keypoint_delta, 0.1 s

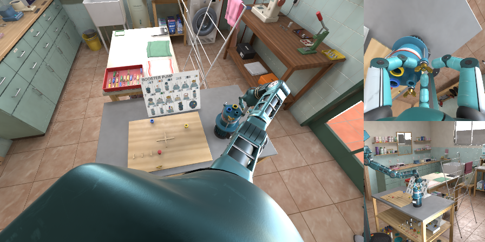R 359 633 472, 0 100 0, 38 0 -92, 34, tips 0 -26 137, 22 13 136, -22 13 137. Base. Head 34 57. Camera 899, 0 84 54, 100 0 0

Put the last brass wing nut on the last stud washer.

R477479502497500498504500502t500500500i500500500m500500499 B500500500
